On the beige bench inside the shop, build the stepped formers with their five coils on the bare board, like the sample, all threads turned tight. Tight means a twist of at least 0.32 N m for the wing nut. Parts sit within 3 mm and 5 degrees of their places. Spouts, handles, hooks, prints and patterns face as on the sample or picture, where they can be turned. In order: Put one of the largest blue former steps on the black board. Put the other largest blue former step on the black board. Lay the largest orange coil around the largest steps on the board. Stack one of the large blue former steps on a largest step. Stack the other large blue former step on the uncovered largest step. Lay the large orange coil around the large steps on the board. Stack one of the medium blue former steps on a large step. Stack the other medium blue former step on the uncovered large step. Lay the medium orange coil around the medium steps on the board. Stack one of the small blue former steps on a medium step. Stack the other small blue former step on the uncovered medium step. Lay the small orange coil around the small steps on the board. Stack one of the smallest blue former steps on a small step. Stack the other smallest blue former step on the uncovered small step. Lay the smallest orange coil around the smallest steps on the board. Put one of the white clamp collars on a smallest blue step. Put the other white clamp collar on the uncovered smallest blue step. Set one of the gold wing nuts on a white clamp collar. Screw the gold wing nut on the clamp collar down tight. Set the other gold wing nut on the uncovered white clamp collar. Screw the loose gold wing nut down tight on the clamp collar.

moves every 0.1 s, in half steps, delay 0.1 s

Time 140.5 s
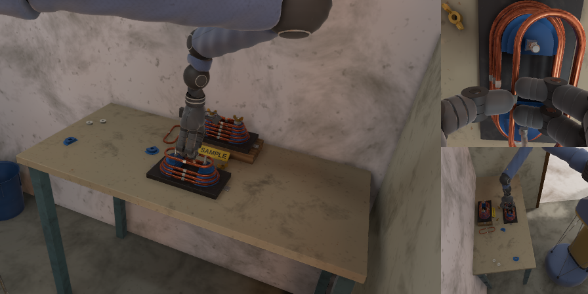C530 R491654496500600500463500407000t500488658i515510660m485510660e532518409

hold
hold
R496496500
hold
R497496499
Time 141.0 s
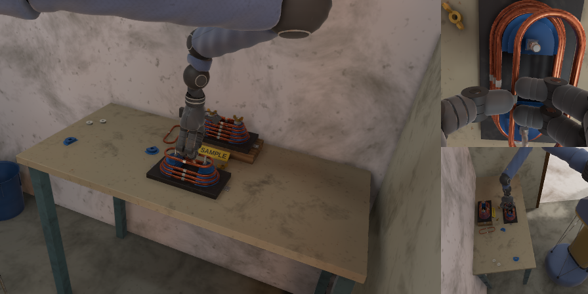C530 R491654496500600500463500407000t500488658i515510660m485510660e532518410

hold
hold
R501498506515500494500
R504502512528500490500
R503504505522500491500
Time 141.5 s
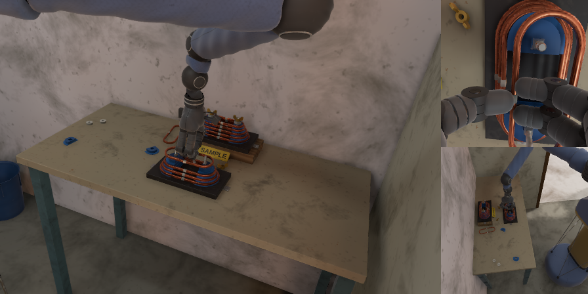C530 R491654498503600507464508407000t500488658i515510660m485510660e532518408

R498508501
R497510504
R499508503
R499504503
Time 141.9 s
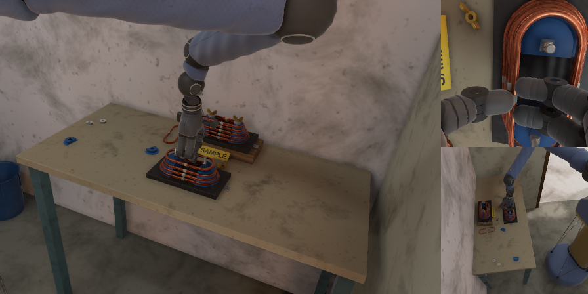C530 R491656499506599514464515408000t500488658i515510660m485510660e533519404

R500502500
R500502500498500501500
R498504501495500503500
R498508501487500505500e494498540
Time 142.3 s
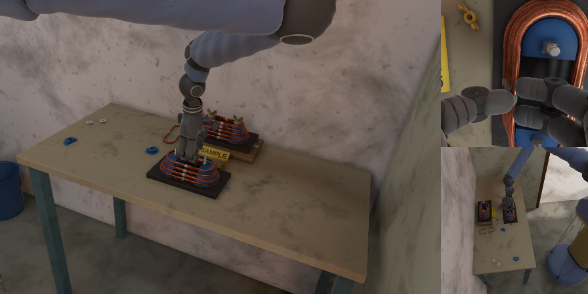C530 R492658499505599513464513408000t500488658i515510660m485510660e533519405

R498510501480500509500
R499504503485500506500
R497502499
R498500496
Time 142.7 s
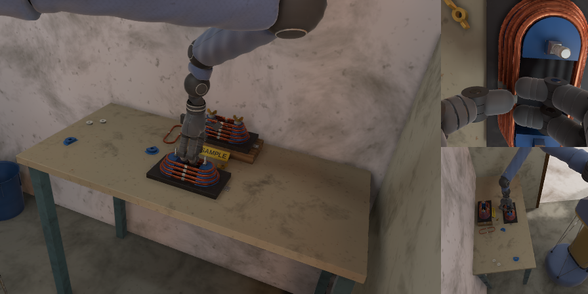C530 R492661500501600502464502407000t500488658i515510660m485510660e531519413

hold
hold
Rt500508495i500493496m500493496
R497496499t500499500i500499500m500499500
Rt500498500i500501500m500501500
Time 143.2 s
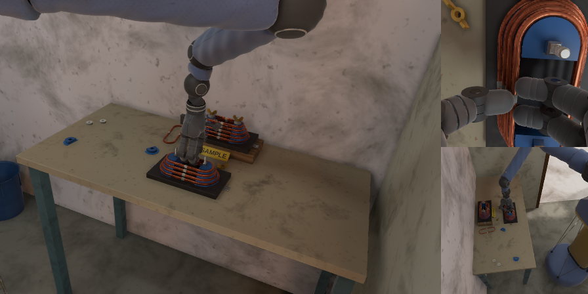C530 R492661500501600502464502407000t500488658i515510660m485510660e531519414

R498494496t500497500i500503500m500503500
Rt500497500i500504500m500504500
R497490499t500493500i500508500m500508500
R497476499t500486500i500515500m500516500
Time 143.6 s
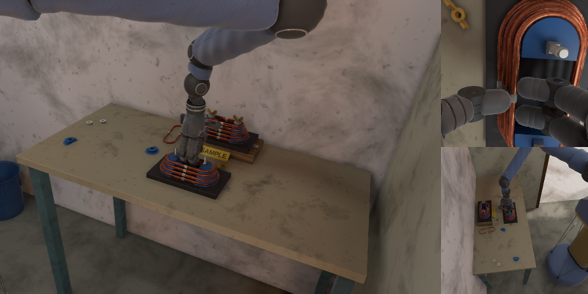C530 R492660499501600502464502407004t500485659i515512660m485512660e531519413

R495458498t500486501i500515500m500515500
R483434502500494500500
R468416508500486500500
R440424516499474498500t500499500
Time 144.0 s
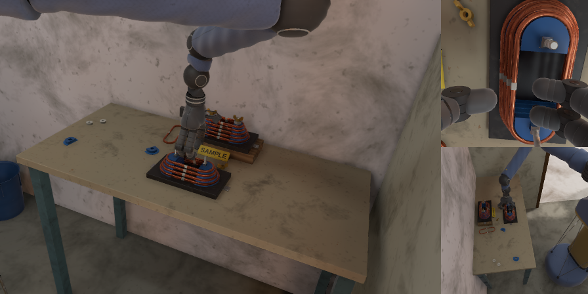C530 R490652500501600502465502406035t500470659i515528660m485528660e532517411

R416442524497466499500t500500499e488484558
R392468535497460499500e479484588
R378490539497458499500
R374510535497456499500
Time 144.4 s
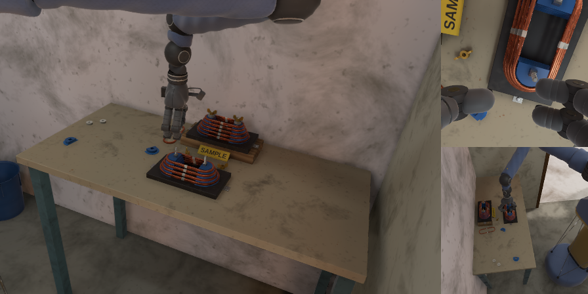C530 R473640506501600502489502401038t500469659i515529660m485529660e529514421

R374520535500454500500
R375522537500454500500e451508612
R376524534500456500500e441504615
R375524537500456500500
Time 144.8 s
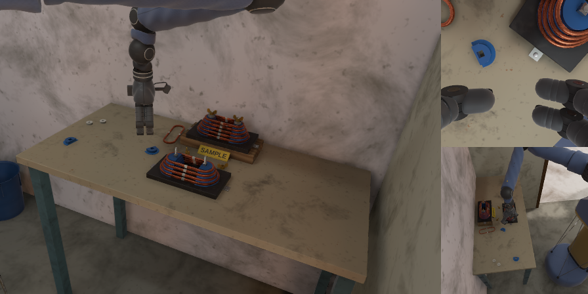C530 R446644514501600501523501403038t500469658i515529660m485529660e519515448

R375524537498456501500
R375524537498456501500
R376524534500456500500e420520597
R376524536501456502500e410514595
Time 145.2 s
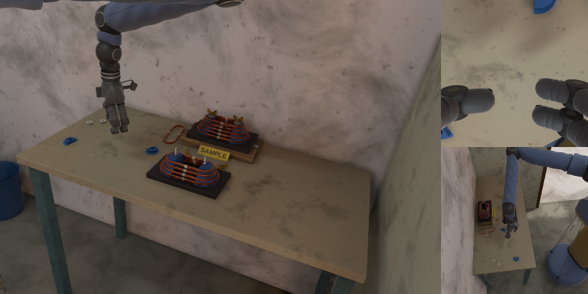C530 R419650522501600500555499416038t500469658i515529660m485529660e502518473

R376526536501456502500
R382528533501458502500
R388528532501462502500
R408530526500472500500
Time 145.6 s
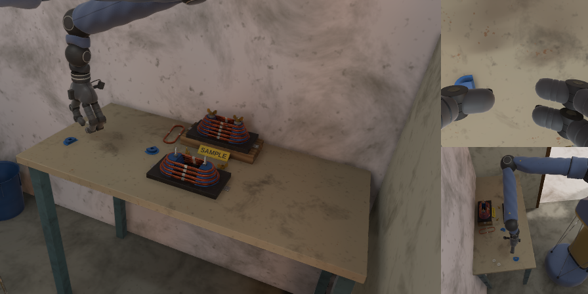C530 R392657531500600500579500439038t500469658i515529660m485529660e481522494

R429528520502484499500e436522541
R456524512503494501500e464516521
R478518505
R491508500
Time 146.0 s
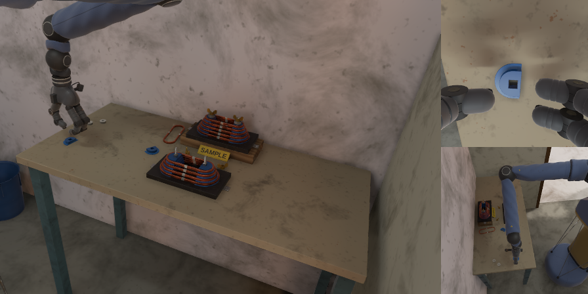C530 R376663536501600500587499451038t500469658i515529660m485529660e465527504

hold
hold
hold
hold
hold
